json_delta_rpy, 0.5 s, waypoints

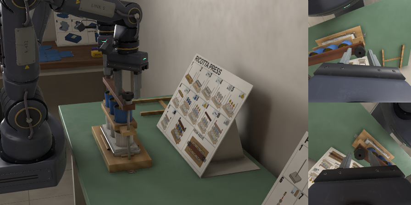R 349 -201 235, 0 0 -100, -69 72 0, 50. L 349 79 234, 0 0 -100, 37 93 0, 50. Base. Camera 61 -1455 645, 26 91 -32, 96 -28 0

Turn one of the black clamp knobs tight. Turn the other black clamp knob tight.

{"right": {"position": {"x": 0.5, "y": -29.9, "z": 57.9}}, "left": {"position": {"x": 1.4, "y": 31.0, "z": 58.3}, "rotation": {"roll": 0.0, "pitch": 0.1, "yaw": 0.5}}, "base": {"forward": -0.1, "left": 0.0, "turn_left": 0.0}}
